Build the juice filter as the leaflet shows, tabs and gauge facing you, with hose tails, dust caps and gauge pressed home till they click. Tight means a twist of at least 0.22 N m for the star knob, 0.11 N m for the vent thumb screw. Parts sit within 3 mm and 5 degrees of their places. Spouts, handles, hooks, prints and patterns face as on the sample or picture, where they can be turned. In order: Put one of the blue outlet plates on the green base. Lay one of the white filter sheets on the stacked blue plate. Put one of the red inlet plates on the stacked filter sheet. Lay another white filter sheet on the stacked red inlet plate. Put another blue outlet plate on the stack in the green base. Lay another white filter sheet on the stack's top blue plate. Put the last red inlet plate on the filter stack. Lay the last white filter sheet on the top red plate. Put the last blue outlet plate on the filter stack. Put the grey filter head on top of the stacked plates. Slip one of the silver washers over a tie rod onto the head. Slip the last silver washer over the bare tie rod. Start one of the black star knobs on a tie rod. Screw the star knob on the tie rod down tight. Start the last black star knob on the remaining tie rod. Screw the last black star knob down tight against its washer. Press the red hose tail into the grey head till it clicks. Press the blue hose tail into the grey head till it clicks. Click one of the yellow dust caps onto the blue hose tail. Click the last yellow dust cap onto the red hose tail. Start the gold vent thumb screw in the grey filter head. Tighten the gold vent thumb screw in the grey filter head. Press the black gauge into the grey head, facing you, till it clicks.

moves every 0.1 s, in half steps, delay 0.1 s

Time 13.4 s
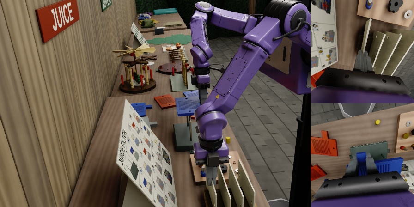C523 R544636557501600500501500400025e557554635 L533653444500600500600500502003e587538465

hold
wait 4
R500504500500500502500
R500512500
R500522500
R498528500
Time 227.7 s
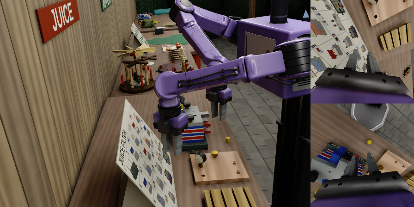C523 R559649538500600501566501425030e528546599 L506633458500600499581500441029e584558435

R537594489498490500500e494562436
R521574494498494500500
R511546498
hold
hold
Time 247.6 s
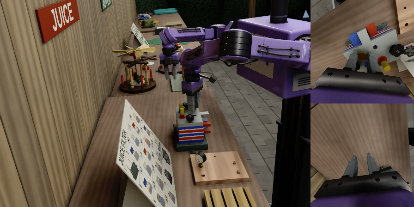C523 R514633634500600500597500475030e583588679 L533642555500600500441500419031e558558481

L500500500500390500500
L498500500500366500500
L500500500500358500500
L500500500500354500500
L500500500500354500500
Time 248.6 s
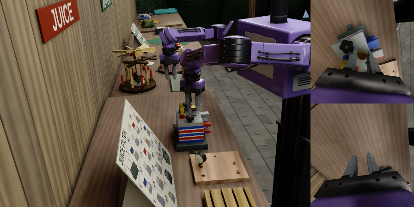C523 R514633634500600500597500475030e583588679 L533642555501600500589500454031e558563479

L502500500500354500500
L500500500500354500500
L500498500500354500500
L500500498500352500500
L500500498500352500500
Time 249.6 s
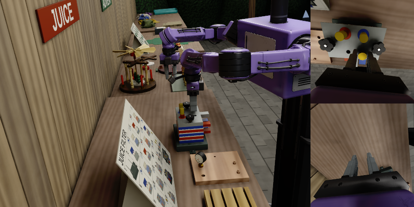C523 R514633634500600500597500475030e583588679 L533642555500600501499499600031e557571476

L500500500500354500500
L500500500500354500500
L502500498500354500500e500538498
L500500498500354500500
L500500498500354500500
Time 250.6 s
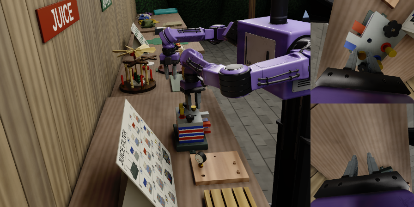C523 R514633634500600500597500475030e583589679 L533642555500600500407500464031e558584475

L500500500498496500469
hold
L500500500500500500500
hold
hold
hold
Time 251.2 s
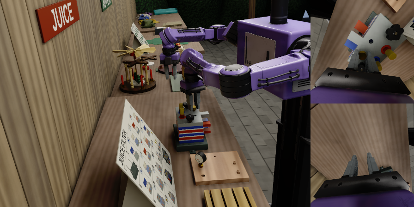C523 R514633634500600500597500475030e583589679 L533642555500600499409500459023e558584475

L500500500500546500500
L498500500500592500500
L498500500500628500500
L498502500500640500500
L500502500500644500500
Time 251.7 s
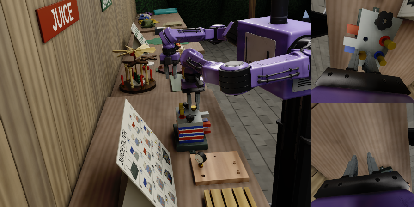C523 R514633634500600500597500475030e583589679 L533642555500600499400500506023e557582475

L500502500500646500500
L500502500500646500500
L500502500500646500500
L500502500500646500500
L500502500500646500500
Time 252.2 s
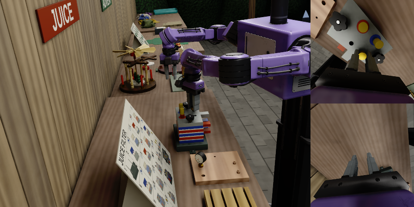C523 R514633634500600500597500475030e583589679 L533642555500600500453500588023e557575476

L500502500500646500500
L500502500500646500500
L500502498500648500500
L500502498500648500500
L500502498500646500500
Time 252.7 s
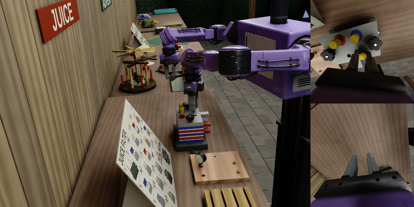C523 R514633634500600500597500475030e583589679 L533642556500600500552500586023e557569477

L500502498500646500500
L500502498500646500500
L500502498500646500500
L500502498500646500500
L500502498500646500500
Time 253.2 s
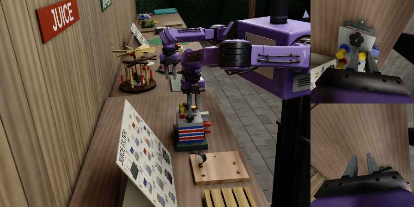C523 R514633634500600500597500475030e583589679 L533642556500600501600500500023e558565478

L500502498500646500500
L500502498500646500500
L500502498500646500500
L500502498500646500500
L500502498500648500500
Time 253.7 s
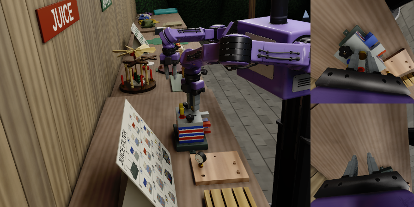C523 R514633634500600500597500475030e583589679 L533642556500600500552500415023e558562479

L500502498500648500500
L500502498500646500500
L498502498500638500500
L498502498500600500500
L498502498500558500500
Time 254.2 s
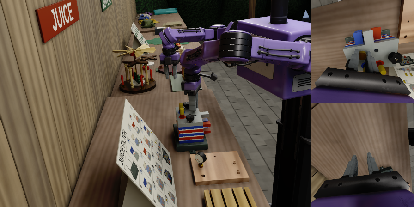C523 R514633634500600500597500475030e583589679 L533642555500600500456500410023e558559480

hold
hold
hold
hold
L500502498500498500510
L500502498500498500508
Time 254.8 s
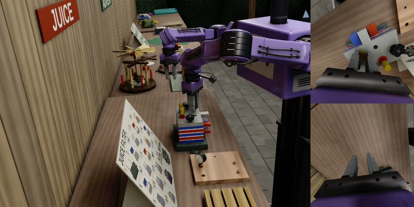C523 R514633634500600500597500475030e583589679 L533642555500600500441500419023e558559481

hold
hold
L500498500500476500500
L500498500500432500500
L500500500500392500500
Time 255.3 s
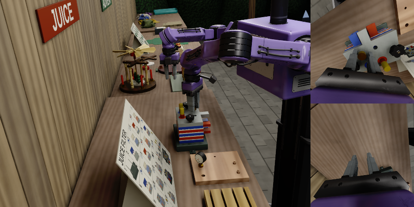C523 R514633634500600500597500475030e583589679 L533643555500600500442500419031e558559481

L500500500500370500500
L500500500500362500500
L500500500500358500500
L500500500500356500500
L500500500500356500500
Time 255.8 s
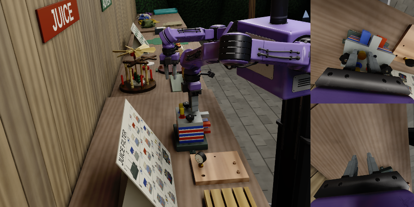C523 R514633634500600500597500475030e583589679 L533643555501600500524500403031e558561480

L500500500500356500500
L500500500500358500500
L500500500500358500500
L500500500500358500500
L500500500500356500500
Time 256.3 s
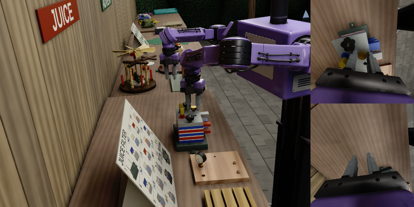C523 R514633634500600500597500475030e583589679 L533643555500600501595500469031e558564478

L500500500500356500500
L500500500500356500500
L500500500500356500500
L502500498500356500500
L500500500500358500500
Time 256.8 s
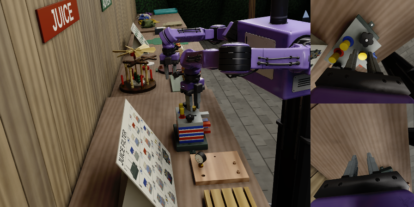C523 R514633634500600500597500475030e583589679 L533643555500600501577499564031e557567477

L500500500500358500500
L500500500500358500500
L500500500498356500500
L502500500498356500500
L498500498498356500500
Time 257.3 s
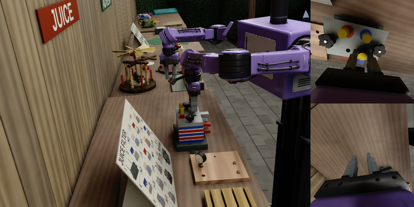C523 R514633634500600500597500475030e583589679 L533643556500600501487499599031e557572476

L500500500500356500500
L500500498500356500500
L500500498500358500500
L500500498500382500500
L500500500500424500500
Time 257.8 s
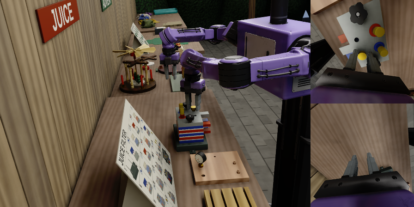C523 R514633634500600500597500475030e583589679 L533643555500600500409500542031e557578476

hold
hold
L500500500500498500469
hold
hold
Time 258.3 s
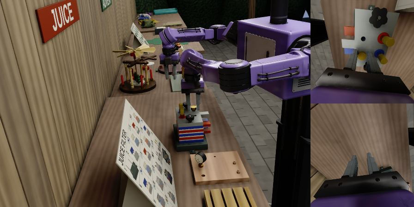C523 R514633634500600500597500475030e583589679 L533643555500600500400500510024e557580475

hold
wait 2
L500500500500544500500
L500500500500590500500
L500500500500624500500
L500500500500638502500
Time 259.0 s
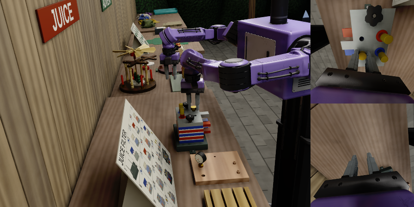C523 R514633634500600500597500475030e583589679 L533643555500600500404500529023e557579476

L500500500500642500500
L500500500500642500500
L500500500500642500500
L500500500500644500500
L500500500500644500500
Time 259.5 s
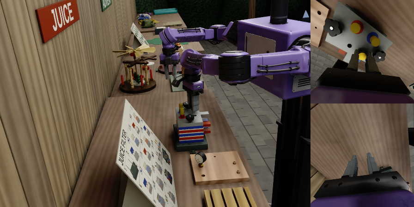C523 R514633634500600500597500475030e583589679 L533643555500600500470500596023e557573476

L500500498500644500500
L500500498500642500500
L500500498500642500500
L500500498500644500500
L500500498500644500500
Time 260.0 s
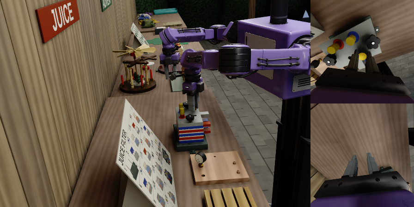C523 R514633634500600500597500475030e583589679 L533643556500600500565500576023e557568477

L500500498500644500500
L500500498500642500500
L500500498500642500500
L500500498500644500500
L500500498500644500500
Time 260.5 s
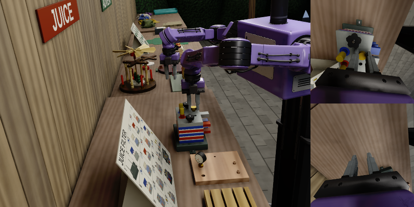C523 R514633634500600500597500475030e583589679 L533643556500600500599500486023e558564479

L500500498500644500500
L500500498500644500500
L500500498500644500500
L498500498500644500500
L498500498500642500500
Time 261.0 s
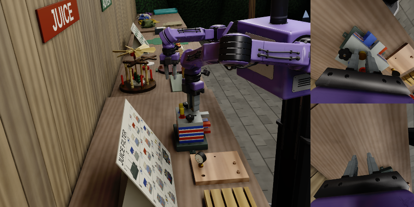C523 R514633634500600500597500475030e583589679 L533643556500600500540500409023e558561480

L498500498500642500500
L498500498500636500500
L498500498498598500500
L498500498498556500500
hold
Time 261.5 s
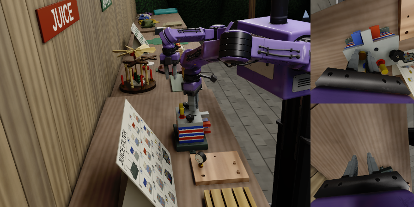C523 R514633634500600500597500475030e583589679 L533643555500600500450500414023e558559481

hold
hold
hold
L500500500500498500510
L500500500500498500508
